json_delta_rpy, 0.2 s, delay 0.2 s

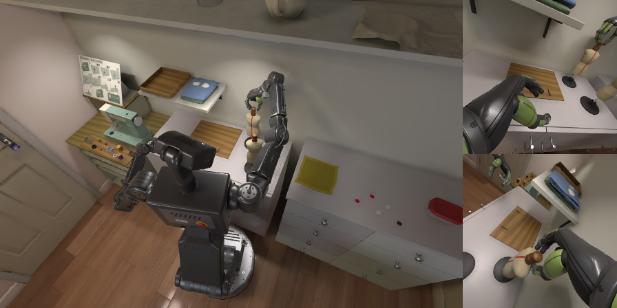R 627 -173 322, -1 0 -100, 24 97 0, 32, tips 15 23 125, 24 70 126, 6 70 125, -10 40 66, -22 39 59. L 401 218 178, -1 -82 -58, -100 1 1, 48, tips 15 -15 125, 24 -78 125, 7 -78 125, -10 -40 66, -21 -39 60. Base. Camera -318 -268 1147, 58 16 -80, 17 -98 -7

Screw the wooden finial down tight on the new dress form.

{"right": {"position": {"x": -2.5, "y": 1.1, "z": -1.0}, "rotation": {"roll": -0.4, "pitch": -0.4, "yaw": -2.0}, "grip": 0.27, "thumb": {"thumb_x": 0.1, "thumb_y": 4.5, "thumb_z": 0.0}, "index": {"index_x": -0.5, "index_y": -5.0, "index_z": 0.0}, "middle": {"middle_x": 0.0, "middle_y": -3.9, "middle_z": 0.0}}}
